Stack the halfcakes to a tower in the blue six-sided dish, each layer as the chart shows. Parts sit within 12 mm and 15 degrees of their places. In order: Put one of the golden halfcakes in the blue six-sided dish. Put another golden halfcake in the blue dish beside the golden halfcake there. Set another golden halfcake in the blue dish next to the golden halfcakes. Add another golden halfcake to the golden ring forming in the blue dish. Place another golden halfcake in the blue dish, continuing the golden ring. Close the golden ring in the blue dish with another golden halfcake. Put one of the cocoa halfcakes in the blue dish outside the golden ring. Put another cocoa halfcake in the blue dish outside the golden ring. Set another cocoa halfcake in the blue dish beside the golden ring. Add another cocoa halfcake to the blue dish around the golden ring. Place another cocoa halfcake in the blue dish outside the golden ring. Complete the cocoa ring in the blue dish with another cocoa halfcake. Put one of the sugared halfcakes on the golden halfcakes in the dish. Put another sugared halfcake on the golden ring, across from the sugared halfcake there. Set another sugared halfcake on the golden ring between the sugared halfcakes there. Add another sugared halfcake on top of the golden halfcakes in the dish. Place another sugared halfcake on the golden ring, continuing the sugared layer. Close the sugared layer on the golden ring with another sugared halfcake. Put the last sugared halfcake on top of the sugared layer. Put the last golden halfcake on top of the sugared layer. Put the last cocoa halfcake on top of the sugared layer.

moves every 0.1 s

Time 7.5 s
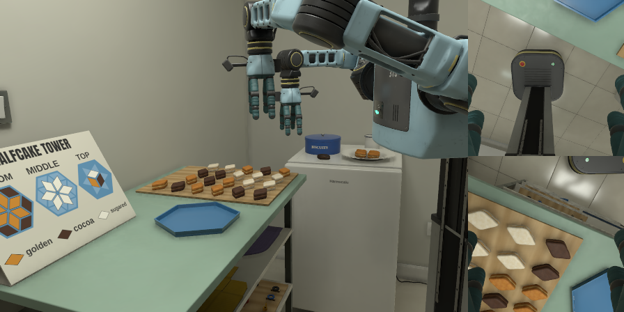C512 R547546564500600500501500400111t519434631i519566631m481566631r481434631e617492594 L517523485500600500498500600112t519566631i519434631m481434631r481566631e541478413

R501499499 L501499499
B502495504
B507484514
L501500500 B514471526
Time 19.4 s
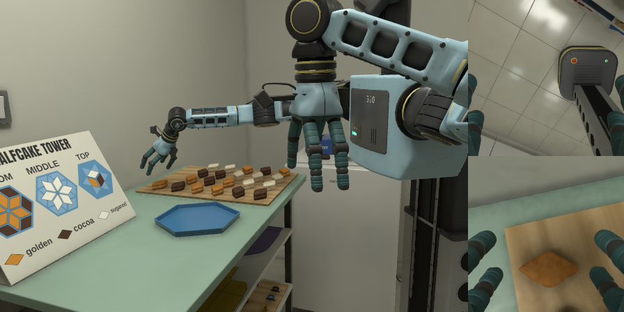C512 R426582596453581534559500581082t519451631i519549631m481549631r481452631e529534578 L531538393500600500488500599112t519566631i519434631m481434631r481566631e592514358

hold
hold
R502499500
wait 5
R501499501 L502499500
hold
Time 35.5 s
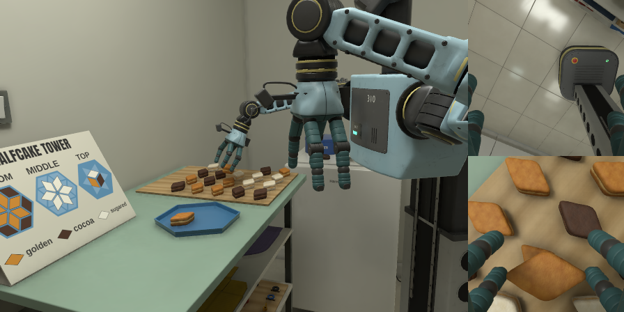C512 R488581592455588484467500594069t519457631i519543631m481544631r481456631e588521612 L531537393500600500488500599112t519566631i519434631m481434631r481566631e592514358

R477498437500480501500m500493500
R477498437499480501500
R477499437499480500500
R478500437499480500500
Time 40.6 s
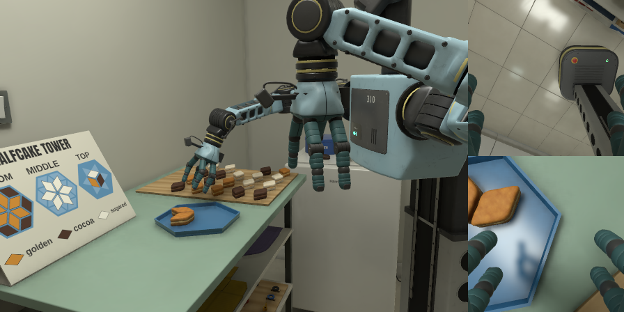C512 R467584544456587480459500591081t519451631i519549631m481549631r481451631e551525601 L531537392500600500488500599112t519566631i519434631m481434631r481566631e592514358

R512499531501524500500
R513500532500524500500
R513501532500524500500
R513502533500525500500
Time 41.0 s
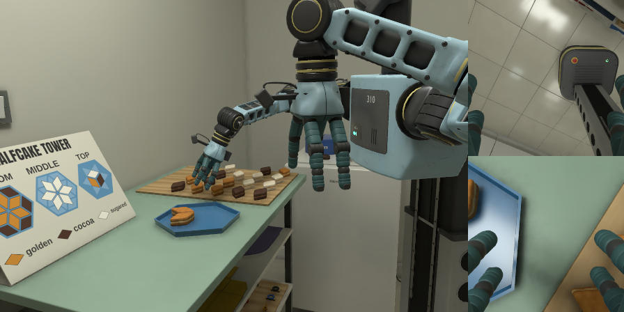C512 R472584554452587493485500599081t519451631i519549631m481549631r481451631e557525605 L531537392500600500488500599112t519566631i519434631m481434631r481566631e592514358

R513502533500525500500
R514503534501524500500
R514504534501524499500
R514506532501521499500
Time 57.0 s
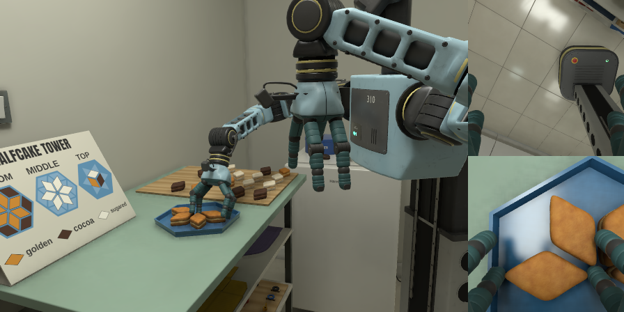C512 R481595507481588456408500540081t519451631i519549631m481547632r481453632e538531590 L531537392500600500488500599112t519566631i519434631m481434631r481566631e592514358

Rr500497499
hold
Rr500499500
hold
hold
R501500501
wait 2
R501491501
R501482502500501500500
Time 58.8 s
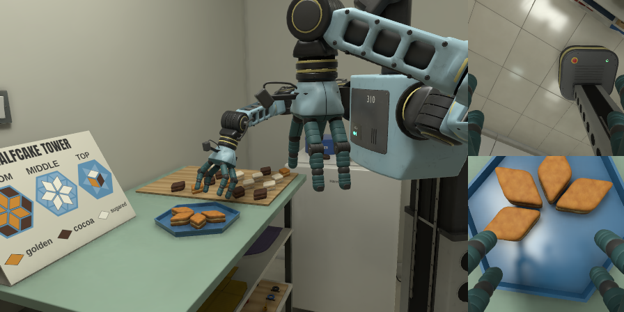C512 R482585527465587467432500573081t519451631i519549631m481549631r481451631e551526602 L531537392500600500488500599112t519566631i519434631m481434631r481566631e592514358

R503497543500525500500
R504498544501525500500
R504498544501525500500
R504499545501525500500
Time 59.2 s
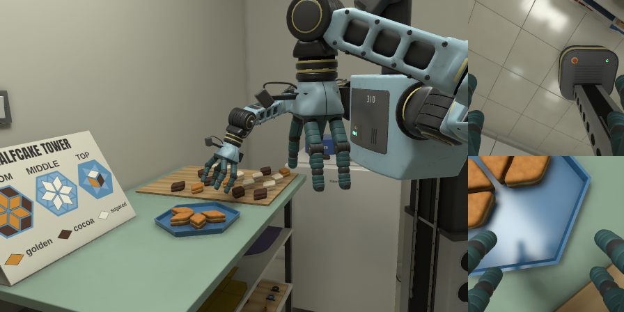C512 R483584542457587478455500589081t519451631i519549631m481549631r481451631e560525606 L531537392500600500488500599112t519566631i519434631m481434631r481566631e592514358

R504499545500525500500
R504499545500525500500
R504499545500525500500
R504500546501525500500
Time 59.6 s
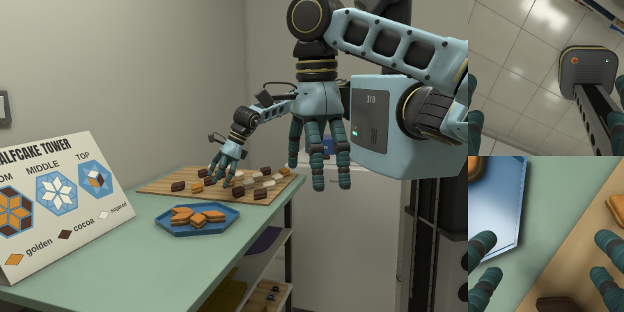C512 R485584557452587491482501598081t519451631i519549631m481549631r481451631e569524609 L531537393500600500488500599112t519566631i519434631m481434631r481566631e592514358

R504500546501525500500
R505501547501525500500
R505502547500525500500
R505503548500525500500
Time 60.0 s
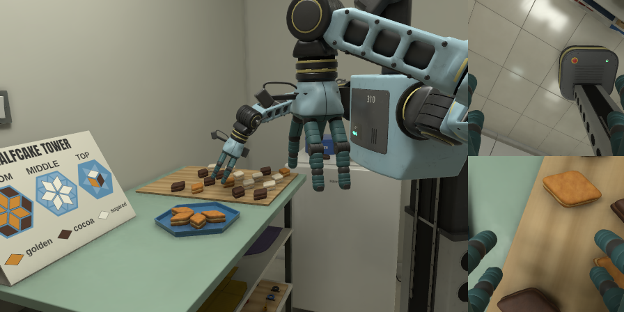C512 R486585572452588504510500600081t519451631i519549631m481549631r481451631e575523611 L531537393500600500488500599112t519566631i519434631m481434631r481566631e592514358

R505504549500525500500
R506504550501525500500
R506505547501522500500
R505506543501519500500e510502501 Le499499500
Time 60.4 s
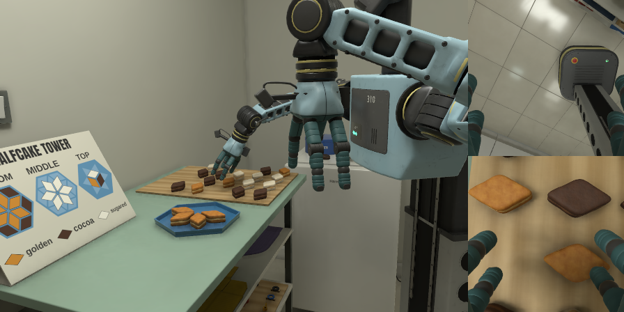C512 R489586588455588517536500593081t519451631i519549631m481549631r481451631e580522611 L531537393500600500488500599112t519566631i519434631m481434631r481566631e592514358

R504507533500513500500
R503507524500509500500
R503505514
hold
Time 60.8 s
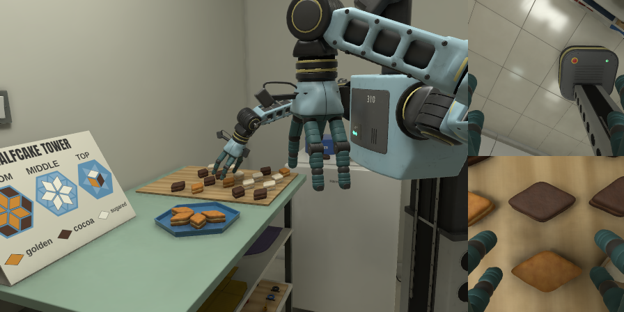C512 R490589596457588521545500589081t519451631i519549631m481549631r481451631e583523612 L531537393500600500488500599112t519566631i519434631m481434631r481566631e592514358

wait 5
R500499499
hold
hold
R501499499
hold
hold
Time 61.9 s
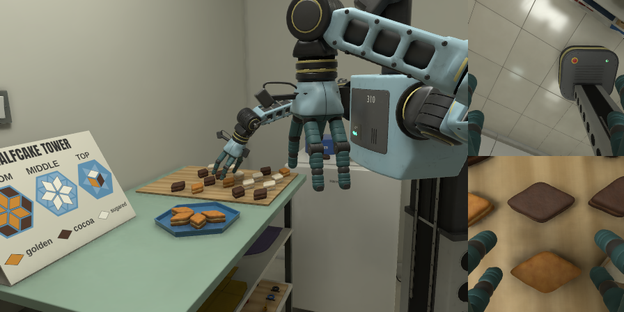C512 R489588596457588522545500589081t519451631i519549631m481549631r481451631e583523612 L531537393500600500488500599112t519566631i519434631m481434631r481566631e592514358

R501507500
R501513499
R501517499
R501514499t500505500i500496500m500494500r500505500
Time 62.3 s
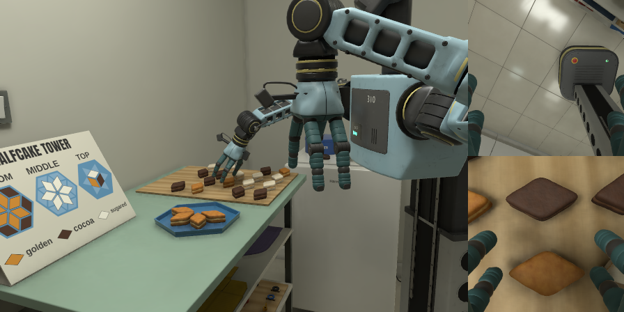C512 R489592596457588522545500589081t519451631i519549631m481549631r481451631e582523612 L531537393500600500488500599112t519566631i519434631m481434631r481566631e592514358

R501510500
Rt500505500i500496500r500505500
R502502500t500501500i500498500r500502500
R501499500t500503500i500494500m500493500r500507500
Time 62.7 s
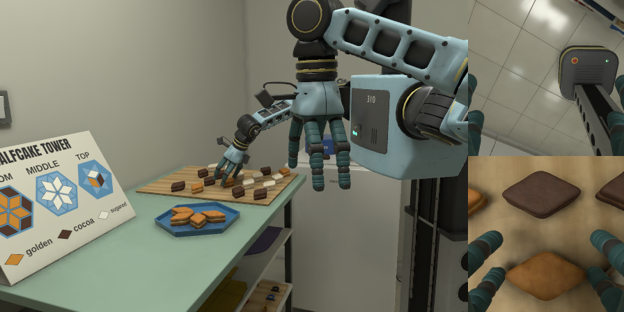C512 R489594596457588522545500589072t519456631i519545631m481545631r481454631e581523612 L531537393500600500488500599112t519566631i519434631m481434631r481566631e592514358

R501492500
R501483500t500504500i500494500m500491500r500509500
R501478500t500499500i500501500m500499500r500502500
R501478500i500503500r500502500
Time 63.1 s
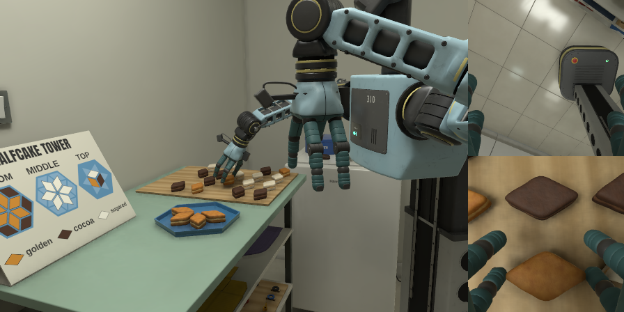C512 R490591596457588522545500589064t519459631i519540631m481544631r481455631e582523612 L531537393500600500488500599112t519566631i519434631m481434631r481566631e592514358

R501484500m500499500r500503500
Rm500498501
R501497500501499500500m500497501
Rr500504501 L501500500
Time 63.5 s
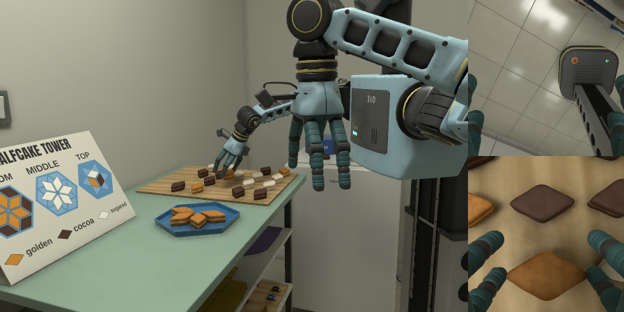C512 R489587596457588522545500589069t519457631i519543631m481545631r481455631e583522612 L531537393500600500488500599112t519566631i519434631m481434631r481566631e592514358

Rm500496500r500504500
hold
R501498499m500495500r500504500
R500494493500502500500
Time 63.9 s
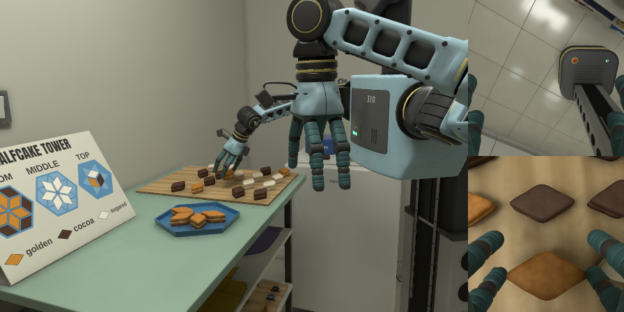C512 R490587596457587522544499590069t519457631i519543631m481545631r481456631e583522612 L531537393500600500488500599112t519566631i519434631m481434631r481566631e592514358

R499490485500503500500m500495500r500505500
R497487471500505500500m500494500
R495487458500508500500
R494489445500511500500
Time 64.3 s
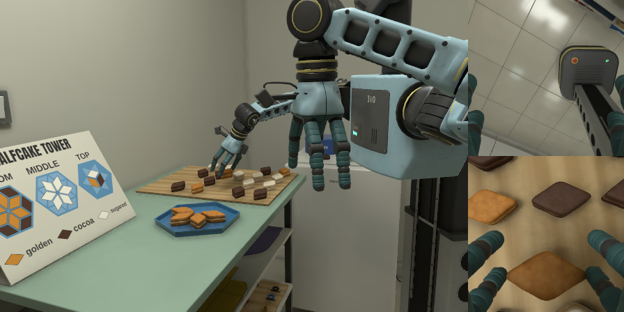C512 R488583587458588525550500586069t519457631i519543631m481544631r481456631e578523611 L531537393500600500488500599112t519566631i519434631m481434631r481566631e592514358

R493492435500513500500m500494500r500506500
R492494430500513501500e435505477
R492496428500514501500
R492497428500514501500m500493500
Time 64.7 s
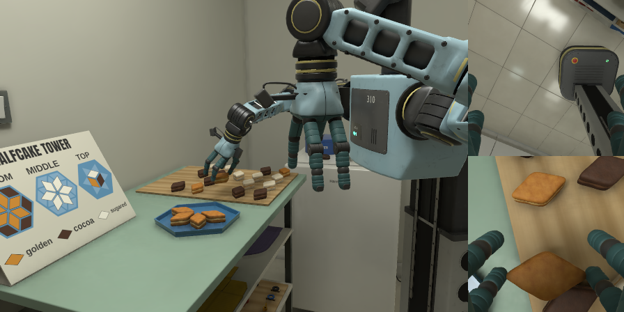C512 R484581564462587531563500578069t519457631i519543631m481544631r481456631e559525606 L531537393500600500488500599112t519566631i519434631m481434631r481566631e592514358

R493499427500514500500
R493501427500514500500r500507501
R493503428499513500500
R494505434499512500500m500493500r500507500
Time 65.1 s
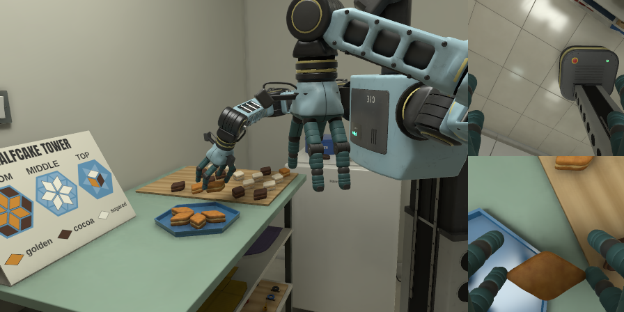C512 R481582541468587536574500567069t519457631i519543631m481544631r481456632e537527590 L531538392500600500488500599112t519566631i519434631m481434631r481566631e592514358

R495507443499510500500
R496508456500508500500m500492500
R498511469500506501500r500507500
R499516482e491504481
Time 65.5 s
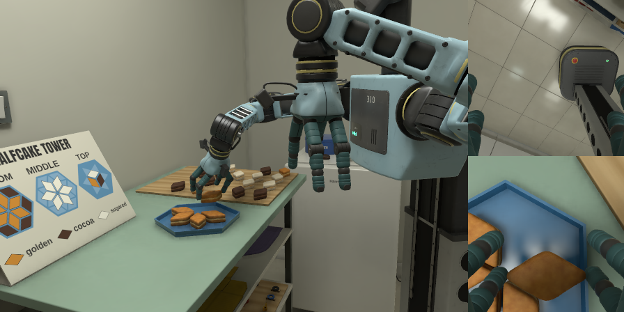C512 R479585527472587540580499559069t519457631i519543631m481544631r481456631e527530575 L531538392500600500488500599112t519566631i519434631m481434631r481566631e592514358

R501521493e497506492
R501523499
R501523501r500508500
R501518501m500491500
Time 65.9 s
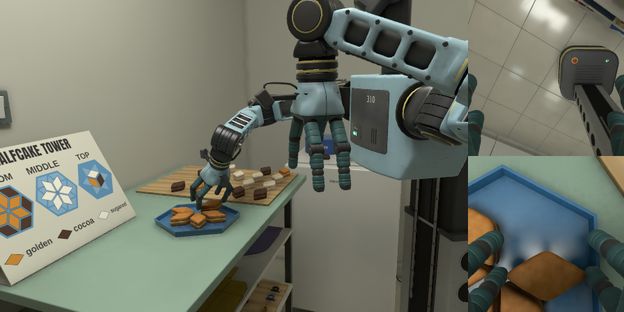C512 R479592525471587540581500559069t519457631i519543631m481544631r481456631e526532573 L531538392500600500488500599112t519566631i519434631m481434631r481566631e592514358

R501513501t500494500i500506500m500498500r500501500
R501507501m500499500
Rm500500501r500499500
Rm500500501
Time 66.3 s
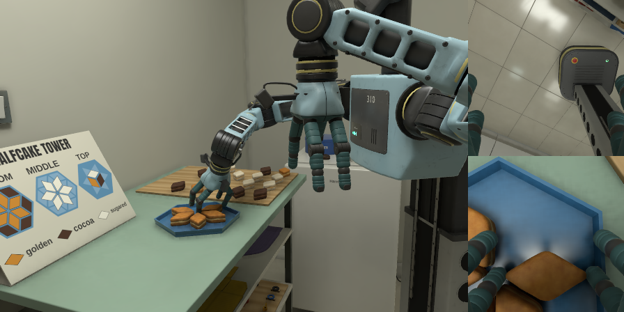C512 R479595526471587539581500559080t519451631i519548631m481545632r481454631e526533573 L531538392500600500488500599112t519566631i519434631m481434631r481566631e592514358

Rm500501500r500499500
Rm500501500r500499501
Rm500502500r500498501
Rm500503500r500498500
hold
Rr500498500
Rr500499500
hold
hold
R501500502
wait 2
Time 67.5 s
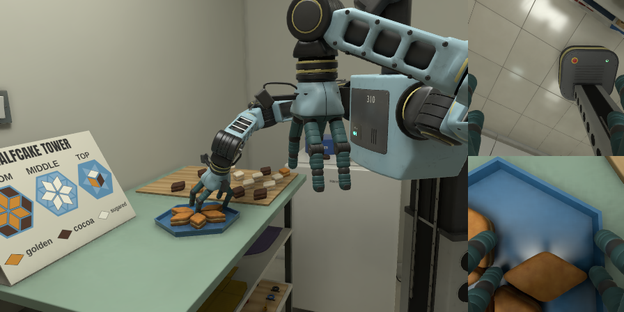C512 R479595526471587539581500559081t519451631i519548631m481548632r481451632e526533573 L531538392500600500488500599112t519566631i519434631m481434631r481566631e592514358

hold
hold
R501491501
R500483503500499500500
R497476511500496500500
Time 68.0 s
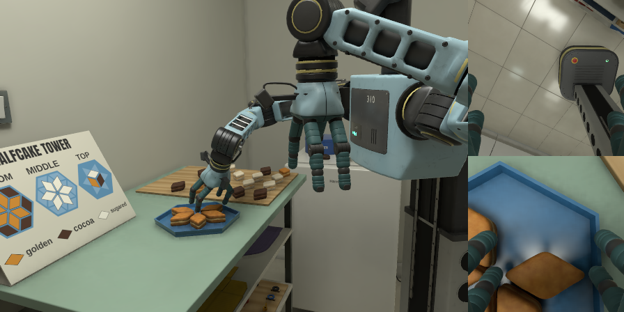C512 R479592526471587539580500560081t519451631i519548631m481548632r481451632e526533573 L531538392500600500488500599112t519566631i519434631m481434631r481566631e592514358

R493474523500493500500
R488477539500488500500
R484482552500484500500
R481488560500481500500
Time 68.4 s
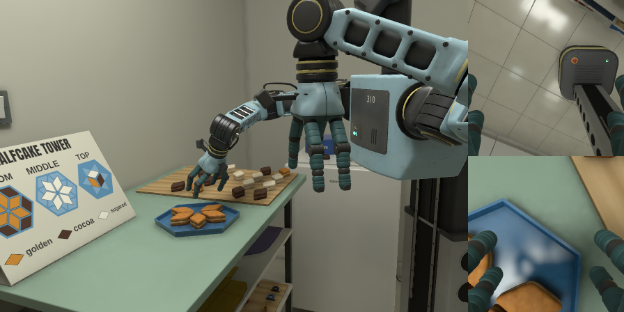C512 R475585538466587535571500570081t519451631i519548631m481548632r481451632e531528583 L531538392500600500488500599112t519566631i519434631m481434631r481566631e592514358

R480493563500480500500
R479496564500480500500
R479499564500480500500
R480502564500480500500
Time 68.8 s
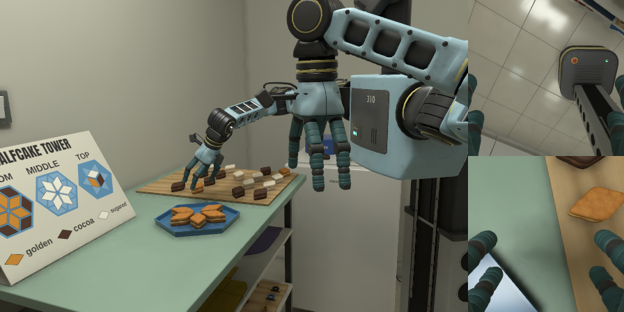C512 R468584559460588526554500584081t519451631i519549631m481548632r481451632e543526596 L531537392500600500488500599112t519566631i519434631m481434631r481566631e592514358

R480504563500481501500
R483507557500484501500
R485508549500487501500
R490509536500491501500
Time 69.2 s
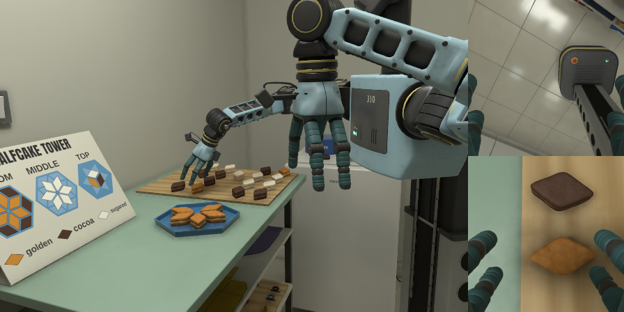C512 R463587577455588518538500593081t519451631i519549631m481548632r481451632e553526603 L531537393500600500488500599112t519566631i519434631m481434631r481566631e592514358

R494508524
R497505512
R500502505501499500500
hold
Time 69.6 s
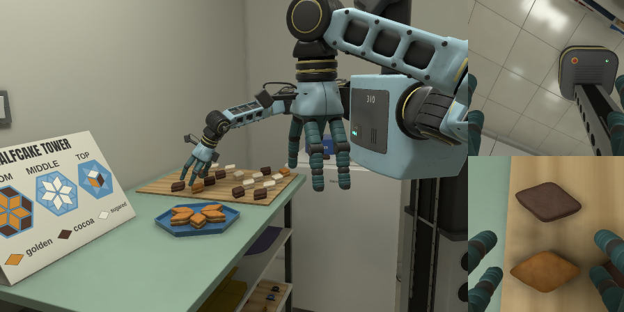C512 R461588582455587517535500594081t519451631i519549631m481548632r481451632e555526604 L531537393500600500488500599112t519566631i519434631m481434631r481566631e592514358

R501500500
R501500500500500500500
hold
R501503500
R501510499
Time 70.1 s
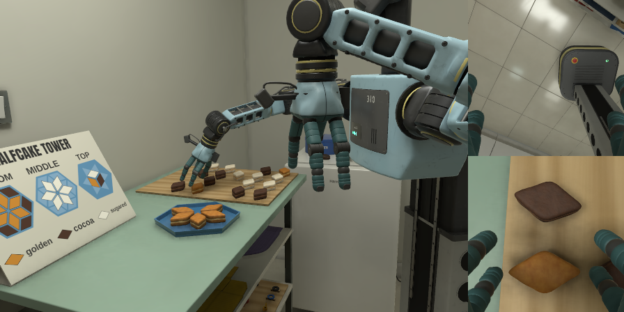C512 R461589582455588517535500594081t519451631i519549631m481548632r481451632e555526604 L531537393500600500488500599112t519566631i519434631m481434631r481566631e592514358

R501515499500499500500
R501516499
R500512500t500505500i500496500m500496500r500503500
R501507500
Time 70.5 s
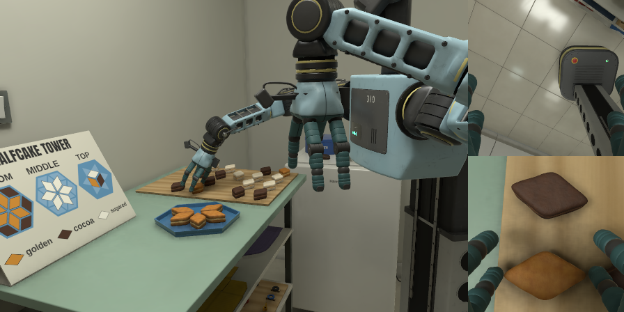C512 R461594582455588517534500594077t519454631i519547631m481547632r481452632e554528603 L531537393500600500488500599112t519566631i519434631m481434631r481566631e592514358

R501503500t500505500i500496500r500503500
Rt500502500i500497500m500497500r500503500
R501495500i500500499m500501500r500499500
R501486500t500503500i500495500m500495500r500505500
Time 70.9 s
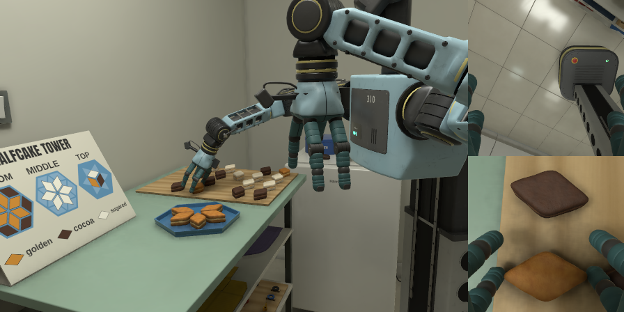C512 R461594582455588517534500594071t519457631i519544631m481546631r481453632e554528603 L531537393500600500488500599112t519566631i519434631m481434631r481566631e592514358

R501479500t500504500i500494500m500493500r500506500
R501477500t500505500i500493500m500492500r500507500
R501482500t500498500i500502500m500498500r500503500
R501488500
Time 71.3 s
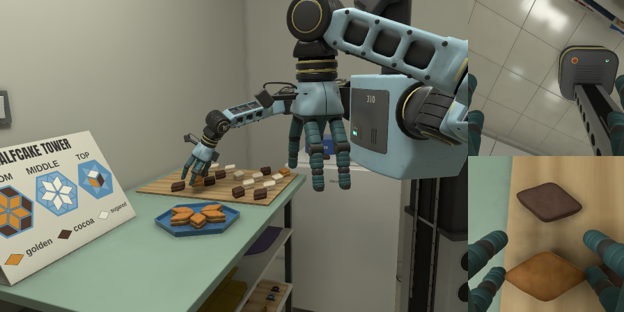C512 R461588581454588516534500594064t519459631i519540631m481544631r481455631e555527604 L531537393500600500488500599112t519566631i519434631m481434631r481566631e592514358

Rr500504499
Rm500498499
hold
Rm500497500r500504500
Rm500496500r500504500
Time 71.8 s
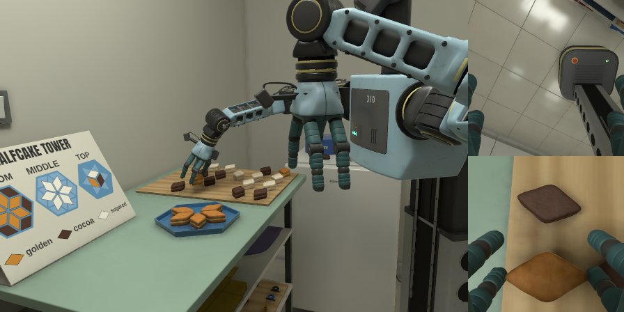C512 R461587581455588516534500594069t519457631i519543631m481545631r481456631e555526604 L531537393500600500488500599112t519566631i519434631m481434631r481566631e592514358

R501497497
R502492492500498500500m500495500r500505500e497496499
R503488481500495500500r500505501e496495498
R505486469500492500500m500494501e494495497
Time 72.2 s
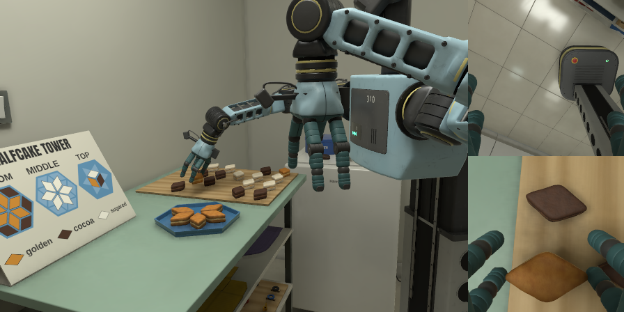C512 R462585578454588515531500595069t519457631i519543631m481545631r481456631e555525604 L531537393500600500488500599112t519566631i519434631m481434631r481566631e592514358

R506488456500489500500e490497494
R507491446499486500500r500505500
R508493439499485500500m500494500r500506500
R509496436499484500500
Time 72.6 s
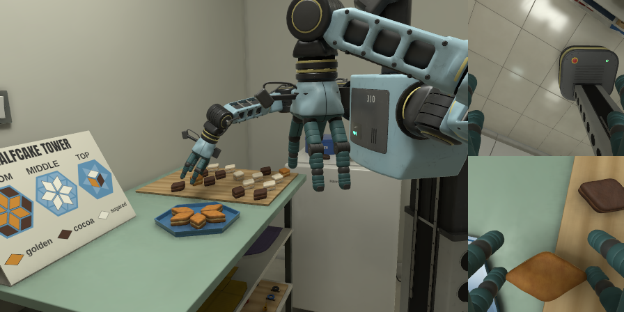C512 R463582561452588508516500599069t519457631i519543631m481544631r481456631e551525602 L531537393500600500488500599112t519566631i519434631m481434631r481566631e592514358

R509498434500484500500m500494500
R509501434500483500500m500494500
R509504437500484500500m500493500
R508507444499486500500r500507500e477502479
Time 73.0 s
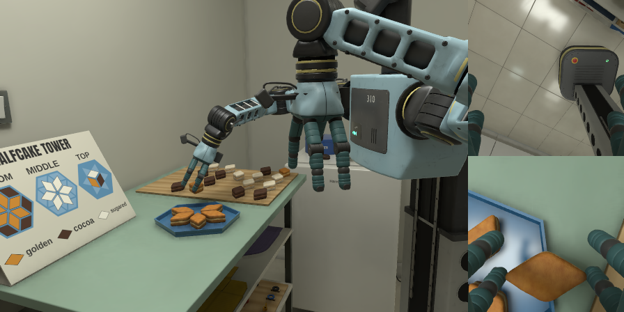C512 R465582539452588500498500600069t519457631i519543631m481544631r481456631e544526596 L531538392500600500488500599112t519566631i519434631m481434631r481566631e592514358

R507509455499489500500
R505510467499492500500
R504513479
R503518490500497500500
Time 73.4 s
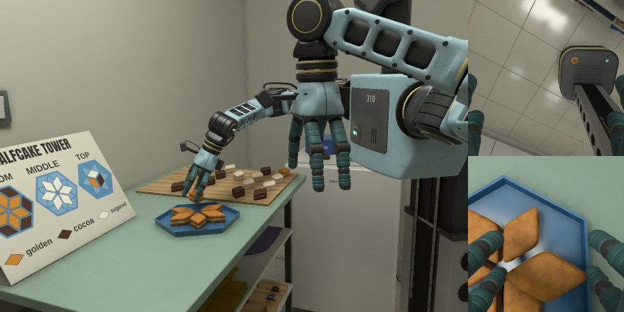C512 R466586528452588495490500599069t519457631i519543631m481544631r481456631e538527591 L531538392500600500488500599112t519566631i519434631m481434631r481566631e592514358

R502522497m500493500r500508500
R501524500m500492500
R501521501
R501516501
